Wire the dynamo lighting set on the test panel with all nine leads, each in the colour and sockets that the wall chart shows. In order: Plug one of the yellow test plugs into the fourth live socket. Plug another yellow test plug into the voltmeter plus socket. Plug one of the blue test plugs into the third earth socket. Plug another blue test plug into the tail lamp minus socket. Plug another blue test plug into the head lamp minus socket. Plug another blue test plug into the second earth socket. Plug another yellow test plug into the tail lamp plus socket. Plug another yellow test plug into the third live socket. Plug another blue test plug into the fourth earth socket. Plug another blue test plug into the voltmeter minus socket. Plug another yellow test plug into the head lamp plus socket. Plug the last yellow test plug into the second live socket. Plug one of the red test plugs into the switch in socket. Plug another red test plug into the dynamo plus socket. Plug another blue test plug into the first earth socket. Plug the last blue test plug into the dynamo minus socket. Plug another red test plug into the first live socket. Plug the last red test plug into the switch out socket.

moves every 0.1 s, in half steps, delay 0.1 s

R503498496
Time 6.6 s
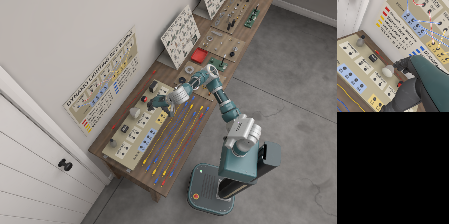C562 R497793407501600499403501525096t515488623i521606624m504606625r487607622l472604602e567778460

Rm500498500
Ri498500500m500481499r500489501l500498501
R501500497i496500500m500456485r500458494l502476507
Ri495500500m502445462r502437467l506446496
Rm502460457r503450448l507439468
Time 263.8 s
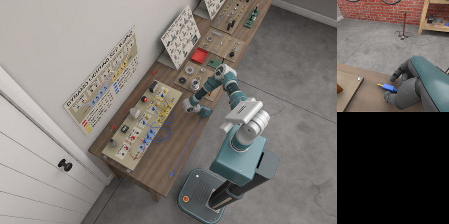C562 R581869452531581550585500448013t515527624i515567626m506543574r490540566l479539559e589768454

R501510497
R501498497
Rt499500500
hold
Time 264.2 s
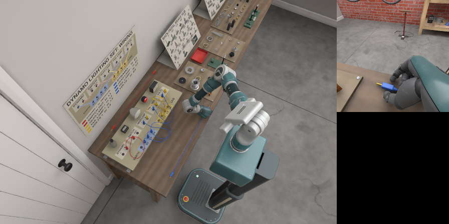C562 R581870452531581550585500448013t515527624i515567626m506543574r490540566l479539559e589769454

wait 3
Rt500501500i500498500
Rt500505500i500495500
R501500497i500494500
Ri500494500
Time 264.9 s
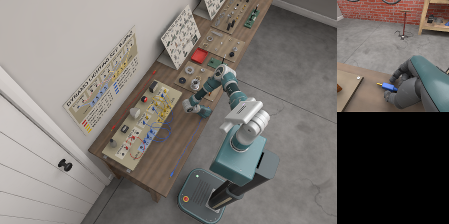C562 R581870452531581550585500448008t515530624i515564626m506543574r490540566l479539559e589769454

Rt500504500i501494500
Ri501494500
Rt499504500i501494500
Rt499502499i500497499
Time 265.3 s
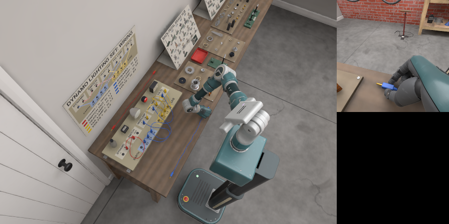C562 R581870452531581550585500448002t516533625i516558626m506543574r490540566l479539559e589769454

Rt500507498i501492497m500500498r500500499l500501499
Rt500513496i502488495m500500497r500500497l501500497
Rt500510497i501491497m500500497l501500497
Rt500507498i501495498m500500497r500500497l501500497
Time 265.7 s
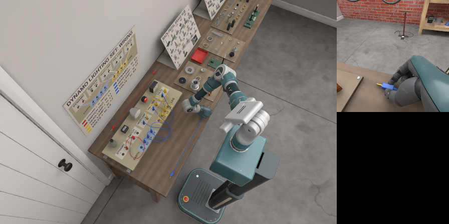C562 R581870452531581550585500448001t516533624i516556625m506543572r490540564l479539557e589769454

Rm500500497r500500497l500500498
Rt500506498m500500497r500500497l500500498
Rm500500497l500501498
hold
Rm500500497r500501499l500501499
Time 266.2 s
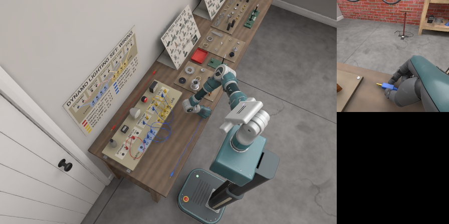C562 R581870452531581550585500448001t516534624i516557625m506544568r490540560l479540554e589769454

hold
R497488495
R494474490498500501500m500501500r499501499l500501499
R479456479489502509500
R463440466478506519500
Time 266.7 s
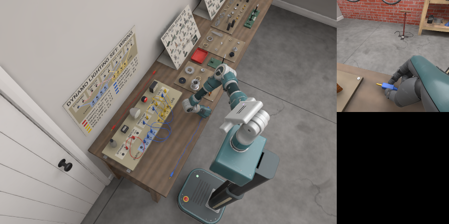C562 R580867452531581550585500448001t516534624i516557625m506544565r490541559l478541553e589768454

R441434455468510529500t501507498i501493497m500500499r500501499
R424440446460512536500t501508498i501491497
R412450441454514541500t501510497i501490497m500500498r500501498l500500499
R407458440454516544500t501511496i502489496
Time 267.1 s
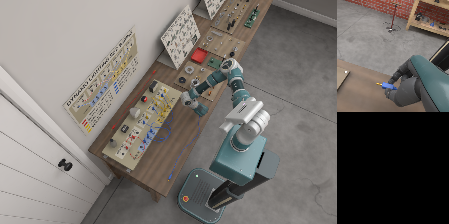C562 R569856443516594530581504442002t516534624i516556625m506545565r490542558l478541552e597760457

R406464438456520548500t501513496i502487495
R405470436457522547500t501513496m500500499r500501499
R406474434460524547500e513500499
R404478435460526547500l500501499
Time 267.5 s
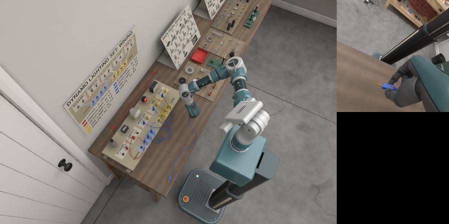C562 R548848429486599499571509430001t516534624i516556625m507545564r490543556l478541552e602758457

R403480433463530548500
R405484432465534547500
R403486428469538547500
R402488427470542544500
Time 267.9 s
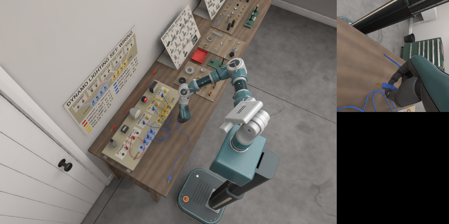C562 R526843415453586481551509415001t516534624i516556625m507545563r490543556l478542551e604760457

R401490425473546542500
R400494423478552538500
R399496421482556533500
R396496421483560528500
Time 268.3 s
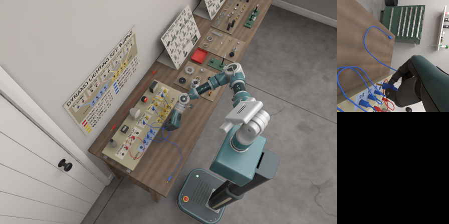C562 R505839401425565487519502402001t516534624i516556625m507545563r490543556l478542551e602769455

R398498420487562521500
R398500420488562516500e373524473
R403510426493562508500e363530455
R414528431498562497500e364544434
